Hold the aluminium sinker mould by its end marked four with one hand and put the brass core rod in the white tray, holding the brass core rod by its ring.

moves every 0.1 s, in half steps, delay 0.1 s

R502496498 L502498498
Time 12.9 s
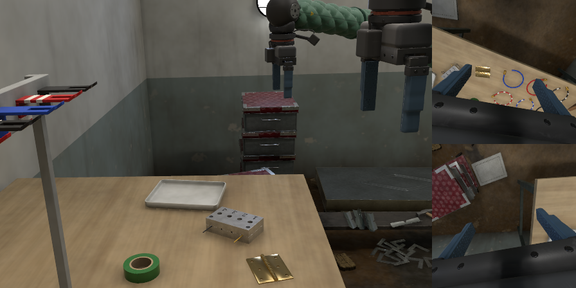C518 R542561553500600500511500401110e641526628 L555539400500600500511500401110e613504290

R502498492500498502500 L498500502500502500500
R499500480498496502495 L490506510500504500500
R495504460496490506500 L475514523500508498500
R488508440496486508494 L459522535500512498495
R485510422494482512500 L446528548500516498500
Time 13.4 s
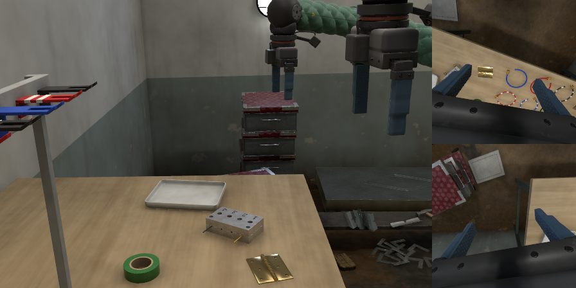C518 R540562546497600498517498402099e639524627 L550542405501600500506500400110e608505294

R483512409492478514495e459468475 L434534558500518498493
R483514401490476514500e455464472 L428538567500522496500
R480514397490474514495 L428540566500522496500
R480514393491474516500 L428540564498522498500e433522584
R480514393491474518494 L428540564498522498495e437522586
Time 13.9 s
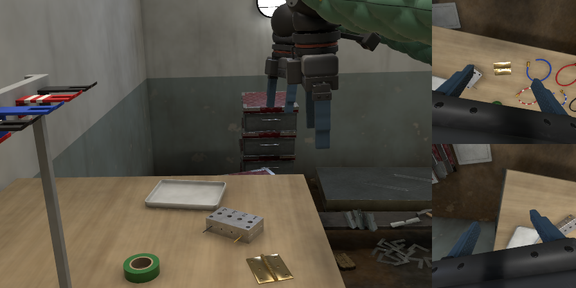C518 R535567521486598489538495408089e628517620 L531553421505600498487499401103e591510313

R482514395489474516500 L430536564500520498500e439526590
R484514392489474516495 L428538566500522498500e439532594
R482514395489474516500 L428538563500522498500e445534594
R482512393491474516494 L428538563500522498495e447532600
R482514391491474516500 L426540565500522498500
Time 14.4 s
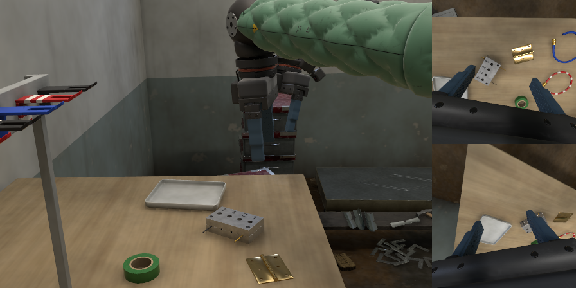C518 R529572494477594477559494419072e614511611 L512564438508600496468499405093e578516335

R480516395491474516496e434492450 L426538565500520498500
R481522401491476516500e436498452 L432542560498520498500
R481526405490476514500e436504450 L438546556498520498500
R483536413490478514500e438514454 L450556546500520498500
R481544423490480512497e442518456 L461566535500518498497
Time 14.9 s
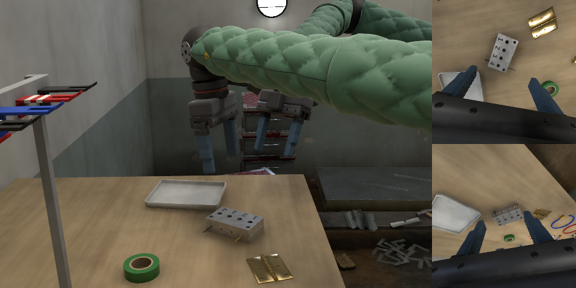C518 R524579470471589464575497434068e600510599 L495576454511599494452500412093e569524358

R482548437492484510500e447528462 L475568521500514500500
R482552451494486510500e455530470 L488568512500512500500
R487544464496490508500 L496556502500508500500
R491532478498494504500 L502540500500506500500
R498516490498496502500 L504518498
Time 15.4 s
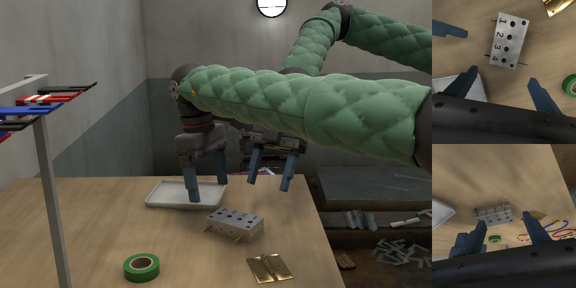C518 R520591458470585457582500442065e591514592 L491592457512599492444500417090e566533363

hold
hold
L502496500
L502498498
L502498498
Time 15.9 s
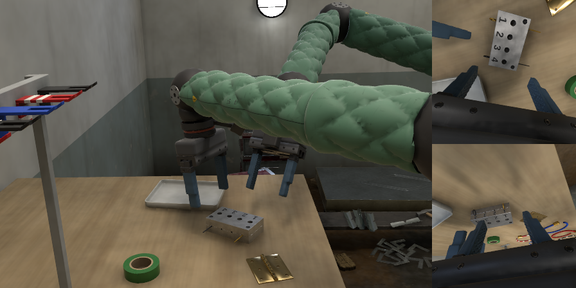C518 R520592458470585456582500443065e590515592 L491593457511599492443500418090e566534363

hold
R504494496 L504494496
hold
hold
hold
R502508498500500500482 L504506500500500500495
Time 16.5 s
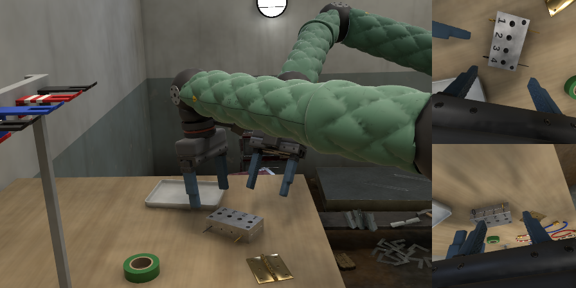C518 R520592458470585456582500443065e590515592 L491593457511599492443500418090e566534363

R500520494500500500462 L504516502500500500488
R496532492 L506528502
R494536490500500502460 L506536502500502500490
R494534488500500502479e477514481 L506534500e496524514
R496528488 L506528500
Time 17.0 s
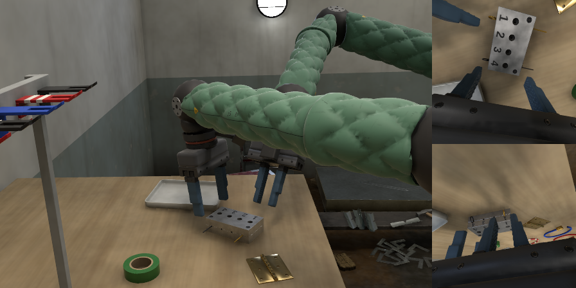C518 R518600456470585456582500443021e587518590 L492601457512599492443500418076e566537363

R496522488 L506522498
R496522488 L508524496
R494520488 L506522496
R496518490 L506518496
R500508494 L504508498
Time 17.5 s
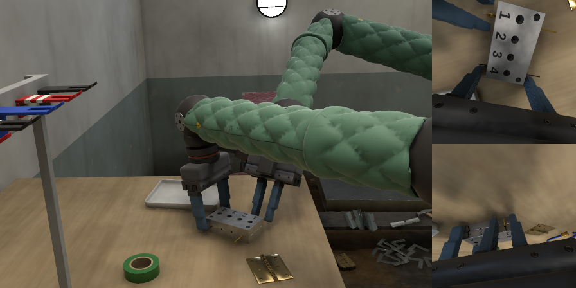C518 R516606453470585456582500443021e584520586 L493607457512599492443500418076e566541362

R502500496
hold
L502496498500500502460
R502498498 L502498498500500500460
L502498498500500500460
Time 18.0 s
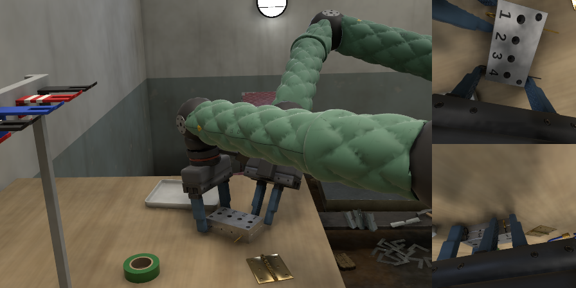C518 R516607453470585456582500443021e583520586 L493608457511599492443500418066e566541362

L502498498500500500460
L502498498500500500490
L502498498500500500490
L502498498500500500490
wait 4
R502496498500502500479
hold
hold
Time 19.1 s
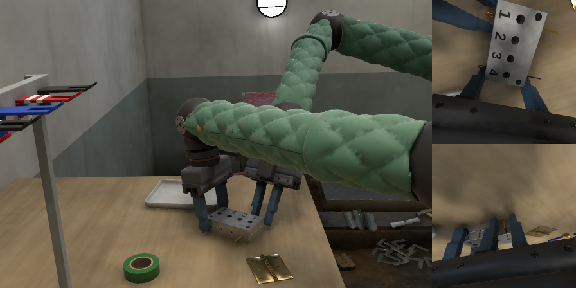C518 R516607453469585456582500443019e583520586 L493608457511599492443500418060e566541362

hold
R502498500
hold
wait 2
R506498506
R512498514
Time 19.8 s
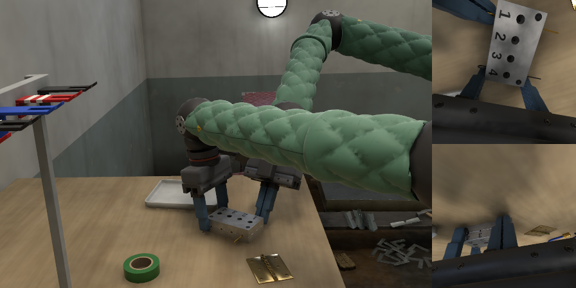C518 R516607453469584456582500443001e584520587 L493608457511599492443500418060e566541362

R519498523
R523498529
R523498533e519506523
R525496535
R523496535
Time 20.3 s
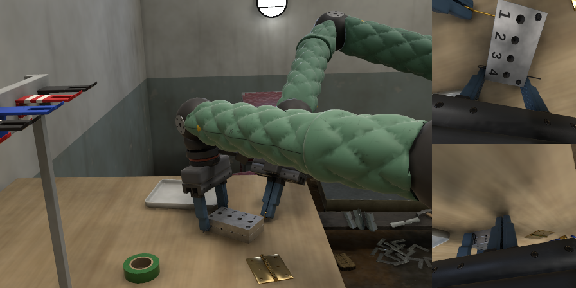C518 R521607461469584456582500443001e590521594 L493608457512599492443500418060e566541362

R523498535502500500500
R523498535
R525498535
R525496535
R525496533
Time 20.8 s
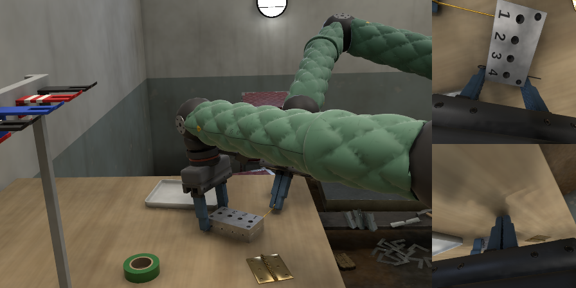C518 R527607470469585456582500443001e598524603 L493608457512599492443500418060e566541362

R523496529
R521496523e516506513
R512496514
hold
hold
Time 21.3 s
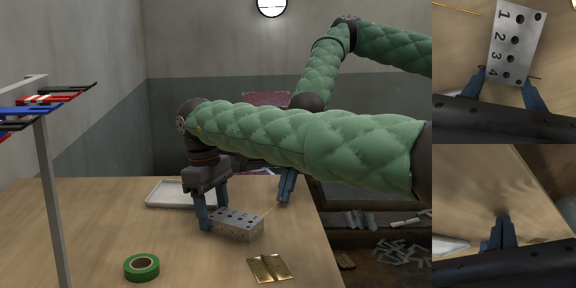C518 R531607476469585457582501443001e604525607 L493608457512599492443500418060e566541362

R502498498
R502496498
R502486500
R500472500
R496454506500504500500
R487444516500508498500
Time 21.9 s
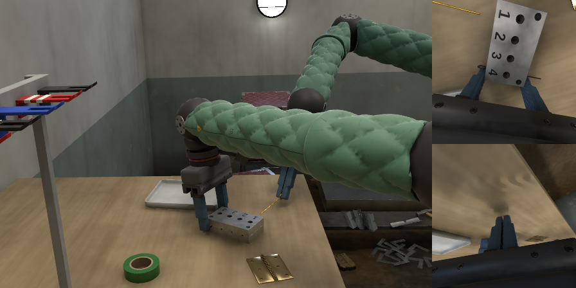C518 R530602476469585457581500442001e605524608 L493608457512599492443500418060e566541362

R473446535502516498500e512484504
R458458549504526496500
R444472560504532496500
R432484562504536496500
R424492555504538496500e479490483
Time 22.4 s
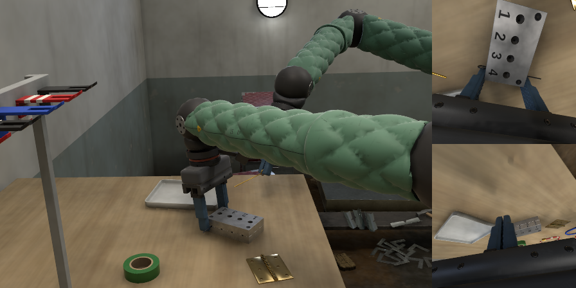C518 R518593489463587466566499425001e609521610 L493608457512599492443500418060e566541362

R417496541504540496500e463482467
R413500523504540496500e446480452
R410506511504540494500e436482440
R412510501504536496500e430486432
R422516495504532498500e432492434
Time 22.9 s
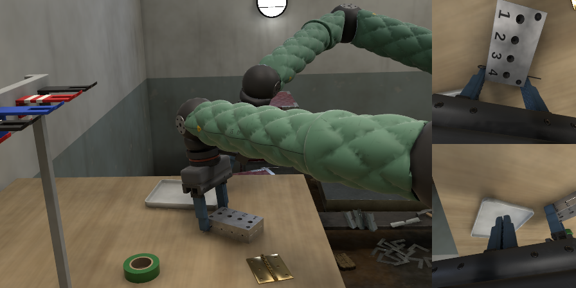C518 R495595496459590483537499407001e598515599 L493608457512599492443500418060e566541362

R448526494504522498500
R470536495502512500500
R490538498500504500500 L504498500
R498534500500502500500
R502526498
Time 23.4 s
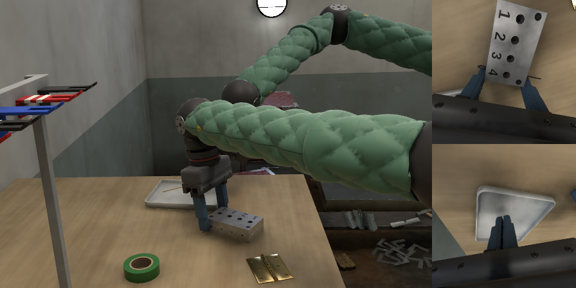C518 R487604495459590488526500404001e590517593 L493608457511599492443500418060e566541362

R502516498
R504506498500500502500 L502496498
hold
hold
hold
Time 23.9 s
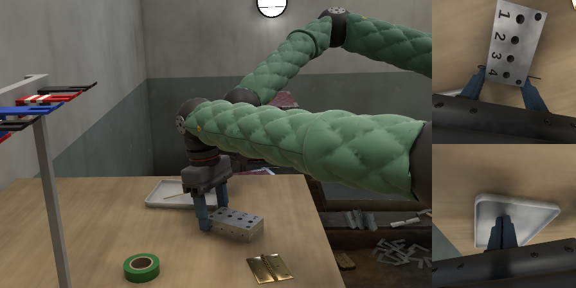C518 R487606495458590488526500404001e590518593 L493608457511599492443500418060e566541362

R502498498500500500534 L502498498500500500525
hold
hold
hold
hold
hold
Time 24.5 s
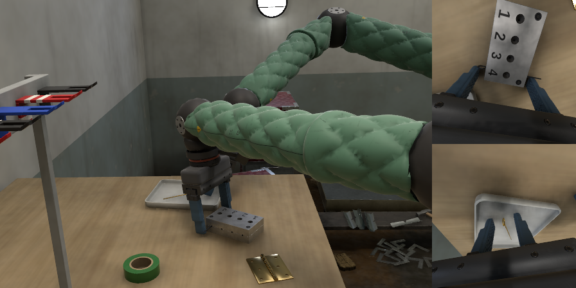C518 R487607495458590488526500404035e590519593 L493608457512599492443500418085e566541362

R504490500 L502490500
R504480500 L500480500
R506466500e496490490 L498466502
R508456500 L496456502
R510440500 L494442504e497480532
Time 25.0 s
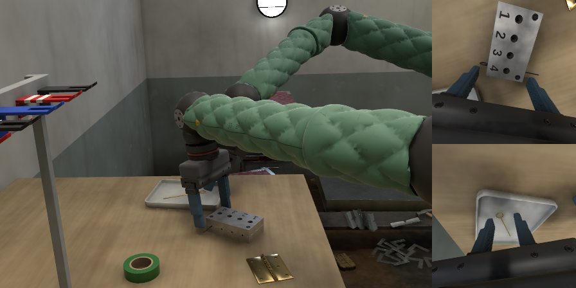C518 R488601495458590488526500404035e591516593 L492603458512599492443500418085e566539363

R514424502 L490424506e499470536
R514414502 L488416510e499472540
R514418502 L490420508e499476540
R510432500 L492434506
R508452500 L494452502
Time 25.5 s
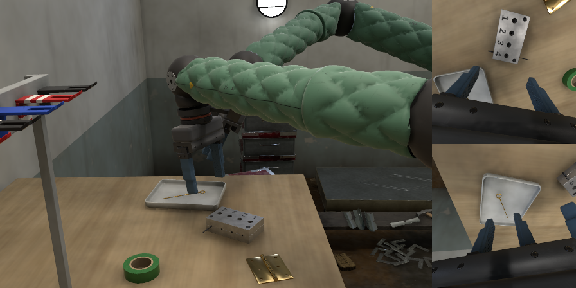C518 R490582496458590488526500404035e597510596 L489584460512599492443500418085e566529368

R506472500 L498472502
hold
R502494498
hold
hold
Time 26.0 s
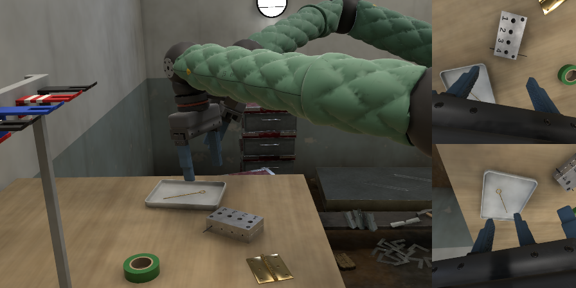C518 R491579496458590488526500404035e597509596 L489581460512599492443500418085e567528369

hold
hold
hold
hold
hold
